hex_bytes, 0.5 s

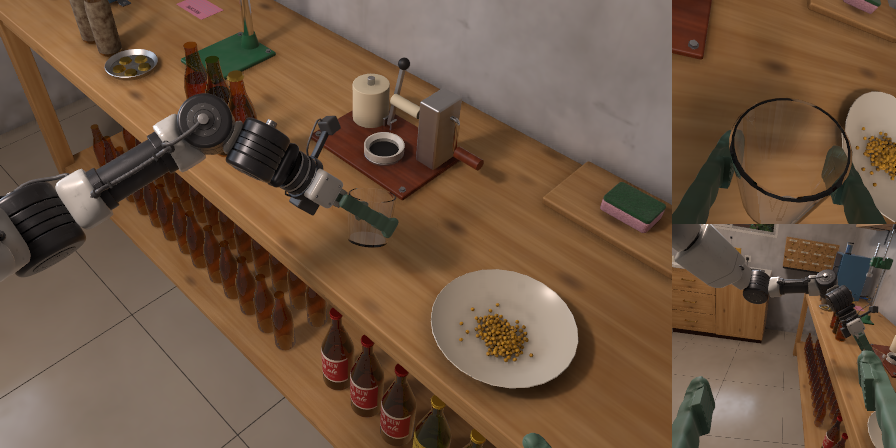R 107 541 200, -65 20 73, 67 -30 68, 124. L 42 786 787, 68 72 15, 52 -32 -79, 74. Camera 904, -2 71 70, 100 2 0

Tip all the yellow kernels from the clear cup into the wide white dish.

80080080080080080000075E4727277B0A34BF66B5
